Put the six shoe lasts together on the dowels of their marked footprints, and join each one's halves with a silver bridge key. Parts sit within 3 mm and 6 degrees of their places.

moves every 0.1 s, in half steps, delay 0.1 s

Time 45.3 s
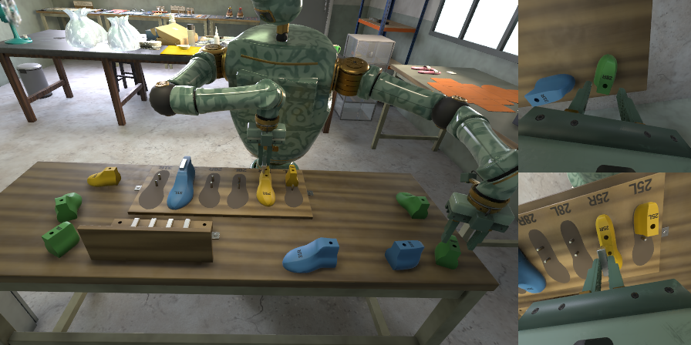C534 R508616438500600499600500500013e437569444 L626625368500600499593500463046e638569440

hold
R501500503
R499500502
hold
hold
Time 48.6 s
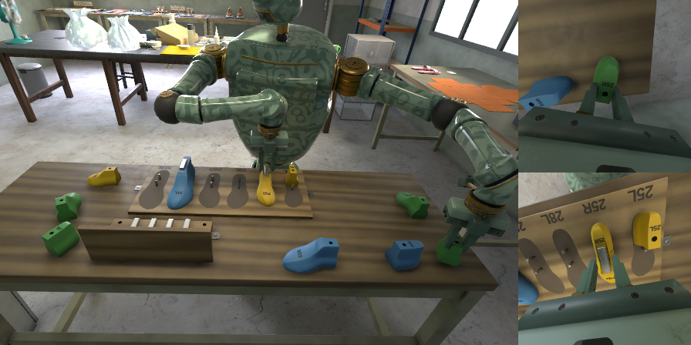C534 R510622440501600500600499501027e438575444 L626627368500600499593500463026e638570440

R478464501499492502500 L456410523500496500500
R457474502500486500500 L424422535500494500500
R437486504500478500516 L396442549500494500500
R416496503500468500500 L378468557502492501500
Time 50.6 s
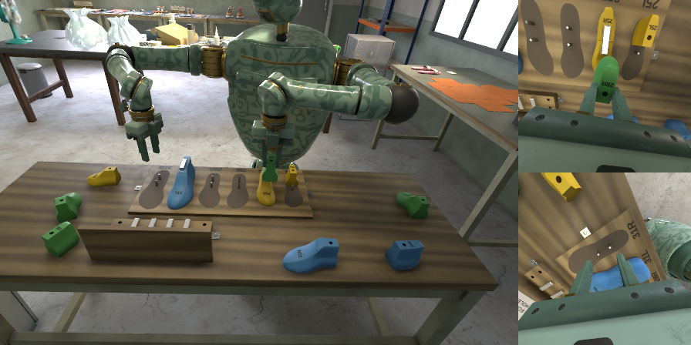C534 R415615441501600499529501596043e383557505 L508608423501600499599499490026e583553411

R391508502499458502500 L368504564499492502500e362498520
R398520503499458502500 L370518565499492502500e364508533
R406534503501462503500 L372536564501492503500e371524542
R423540501501470503500 L388552554501492503500e391538545
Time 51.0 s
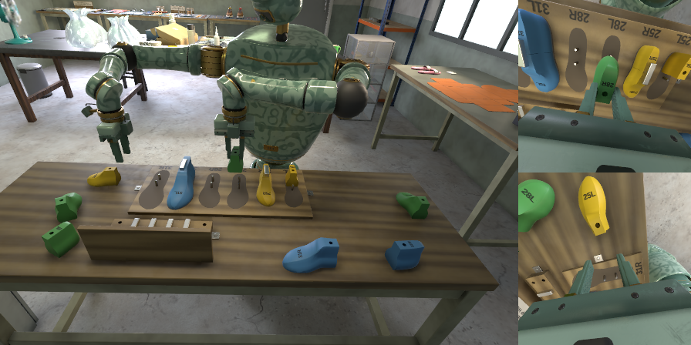C534 R392619442501600499500501600043e382558513 L481610436501600499600499496026e554553415

R445540500499478502500 L413562544499494502500
R470528500499486502500 L443548529
R487516502 L469528517
R497506501500498500500 L489512507501498503500
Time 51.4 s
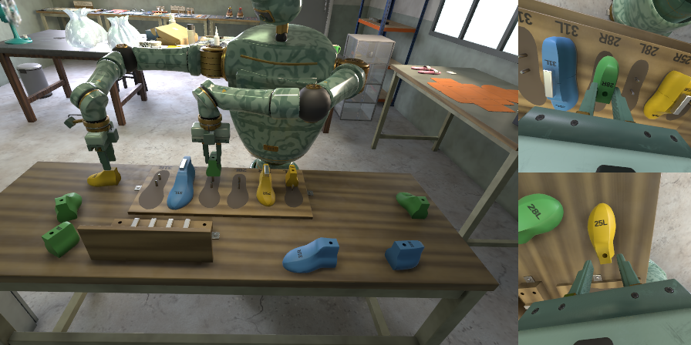C534 R382626442500600499486501599043e382560514 L465621444501600499600499500026e535560423

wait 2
L499498502
hold
R500498500
R500500500 L502500501
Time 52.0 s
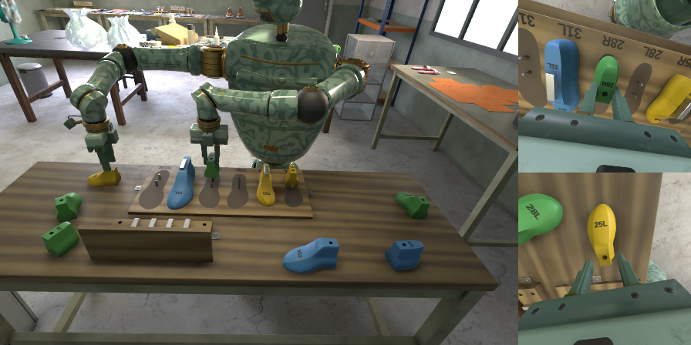C534 R382627442500600499486501599043e382560513 L464622444500600500600500501026e534561424

R500504500 L501504503500502500500
R502508501 L499510502
R502510501 L499512502
R502510501 L500510500
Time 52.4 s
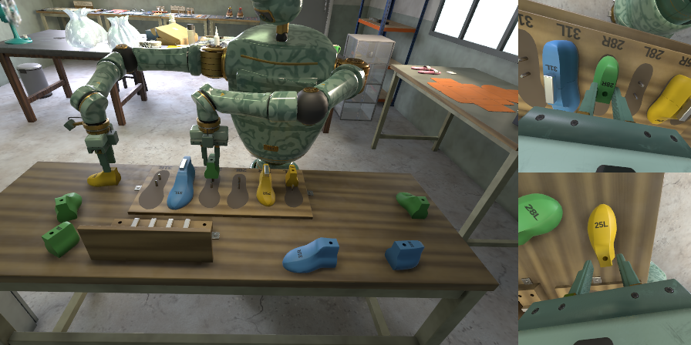C534 R382628442500600499486501599043e382560513 L464624444500600499600500500026e534562424

R502510501 L502510501
R500510500 L502510501
R500510500 L502510501
R502510501 L500510500
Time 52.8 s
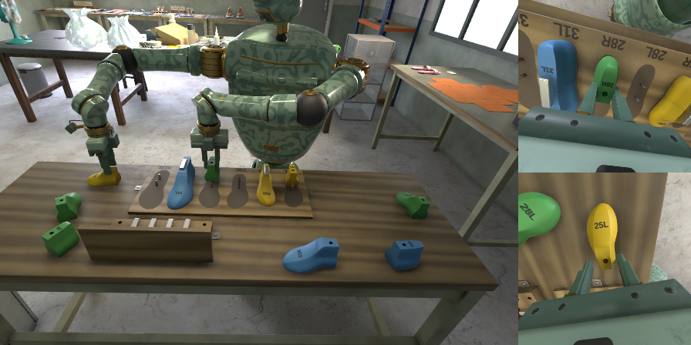C534 R382630441500600499486501599043e382560513 L464626444500600500600500500026e534564424

R502510501 L500510500
R502510501 L499510502
R499510502 L502510501
R499508502 L502508501
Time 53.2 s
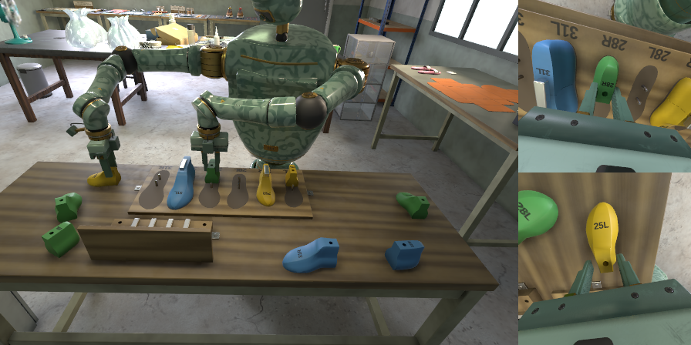C534 R382633441500600499486501599043e382561512 L464629444500600500600500500026e534566424

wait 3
L500498500
hold
hold
R502498501
R502498501499500502460 L502500501500500500517
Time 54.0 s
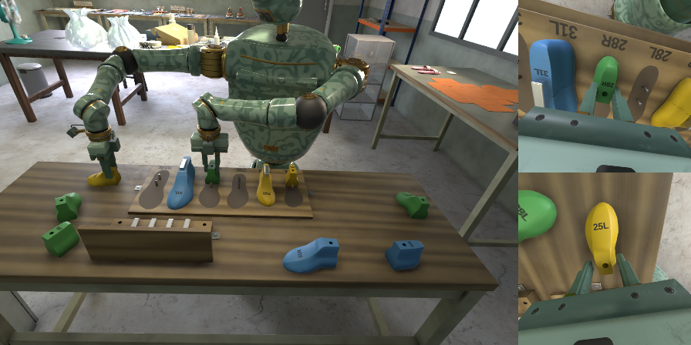C534 R382634442500600499486501599043e382561512 L464629444500600500600500500026e534566424

R502498501500500500460
R500498500500500500490
R500498500500500500490
R502496501500500500490 L499496502
R502492501 L499490502
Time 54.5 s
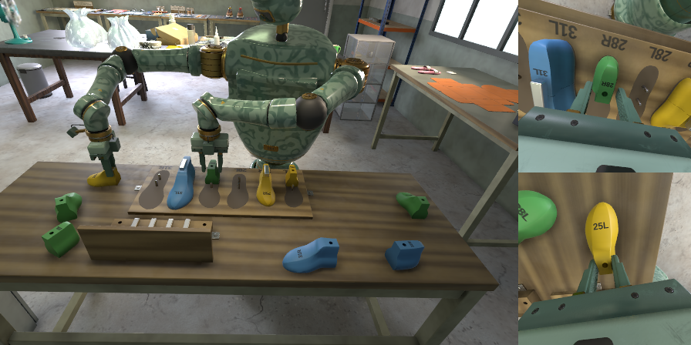C534 R382633441500600499486501599025e382561512 L464629444500600500600500500043e534566424

R504478501 L500480500
R513454500499496502500 L502464501
R534430499500490500500 L512458496500504500500
R565410497500482500500 L528466486500508500500
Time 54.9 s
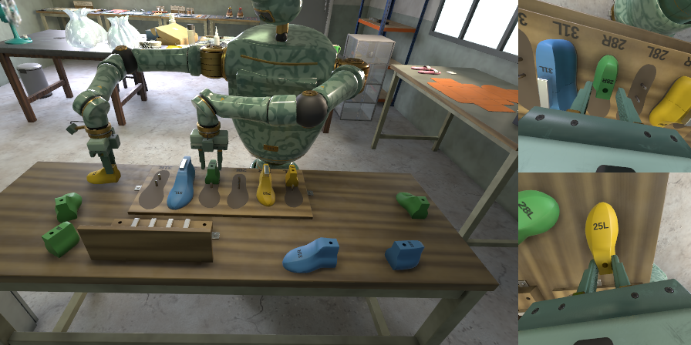C534 R383629441500600499485501599025e382560513 L464625444500600500600500500043e534563424

R597404496500472500500 L548482472500516500506
R623414494500464500500 L573492455500524500500
R637434495502460501500 L594496444500530500500e598512456
R642460494503460499500 L606498437500534500500e612518458
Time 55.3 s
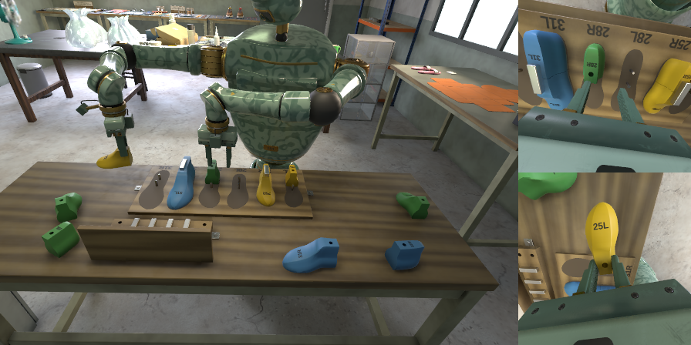C534 R401611441500600498467501594025e382556511 L473621438500600499599500489049e543561419

R644480495501458498500 L612500433500536500500e617520467
R644492495501458498500 L615502432501538498500e622518477
R644496495501458498500 L617500433501538498500e621518487
R644500495501458498500e543484394 L616500434501538498500e620518497
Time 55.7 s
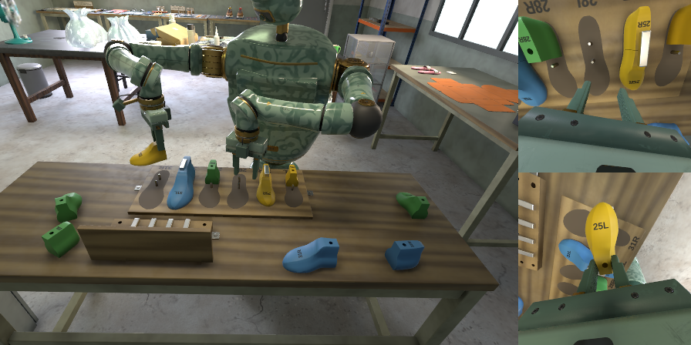C534 R430606439500600499441500581025e385553496 L496621425499600499593501464049e568565412

R644500495500458500500 L615500432499536497500e616518507
R644500495500460500500 L613500431499536497500
R644500495501460498500 L614500434501538498500
R644500495501458498500 L614500434501538498500
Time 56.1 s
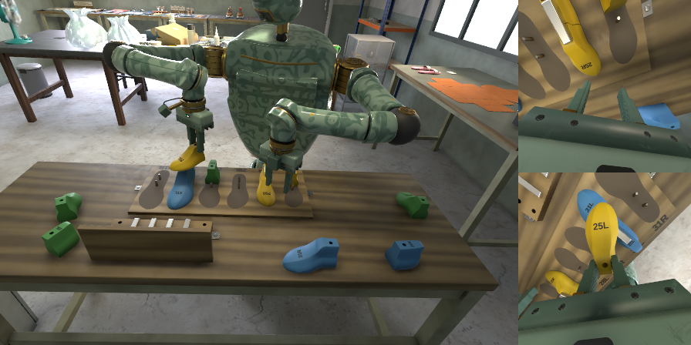C534 R459606438499600499420500560025e396549474 L519620411499600499581500441049e592568413

R646500494501458498500 L615500432500536500500
R646500495499458497500 L615500432498536499500
R644500495499458497500 L612500433499536497500e572516538
R644498495501458498500 L612498433499538497500
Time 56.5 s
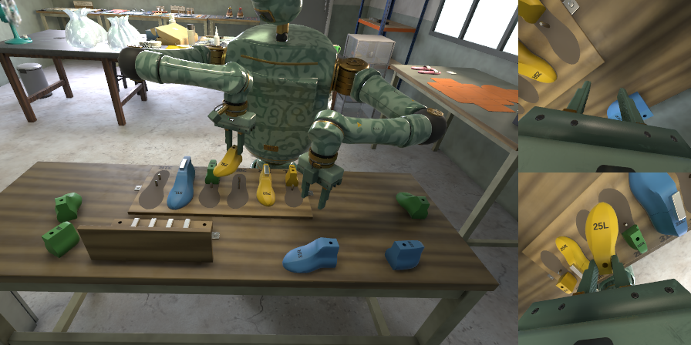C534 R488606437500600500406500535025e418548453 L543621396499600500562500422049e612571420

R644502495501458498500 L612500433501538498500
R641506496499460497500 L613498431500538500500
R628518496498464499500 L612500433498536499500
R603540496498470499500 L610502434498536499500
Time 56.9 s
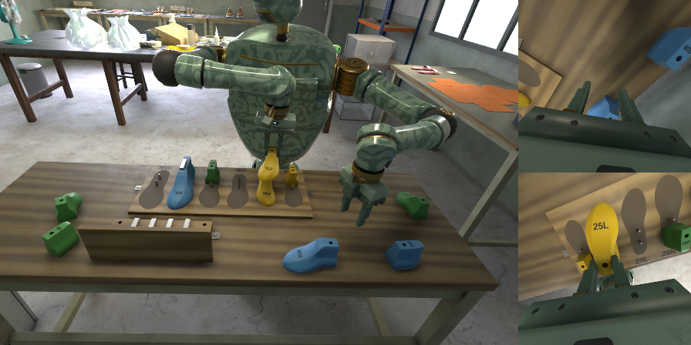C534 R517607435500600500400500506025e445547442 L566621382500600500539500408049e624573427

R571560497499478497500e569544490 L599506439498534499500
R538570500499488497500 L581510450498528499500
R516562501 L560512462499520497500
R506542502 L535510478499512497500
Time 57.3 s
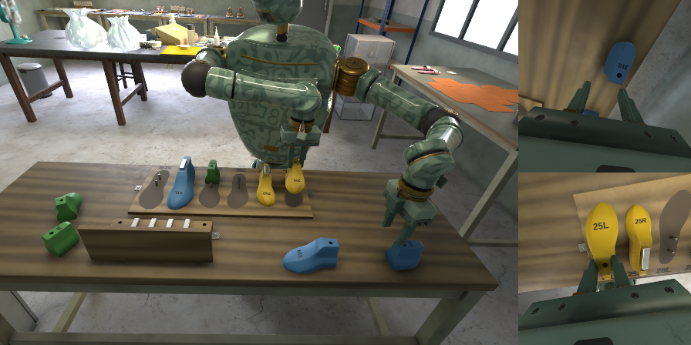C534 R532617435500600500400500490025e461554440 L587622370499600500517500401049e628574430

R501522503 L514504490498506499500
L503500497
hold
R500498500
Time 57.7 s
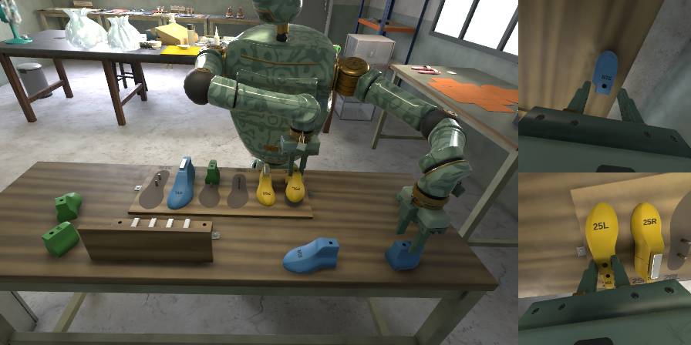C534 R533624435500600500401500490025e462557439 L592623367500600499511499401049e627575430

hold
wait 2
L497498501
hold
hold
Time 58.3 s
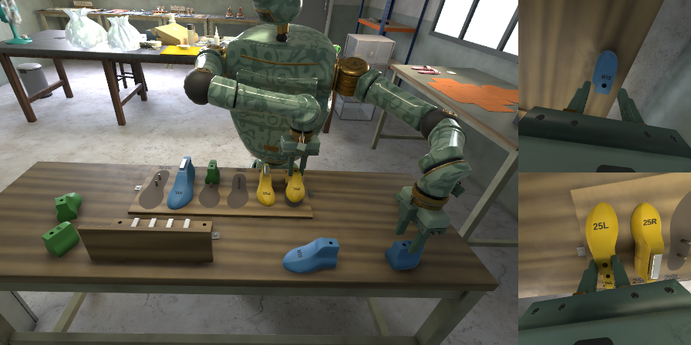C534 R533624435500600500401500490025e462557439 L592623366500600499511499401049e627575430

hold
R499498502
R500500506 L502502501
R499502508 L502506501
R500504511500502500500 L501508503
R499506508 L499508502
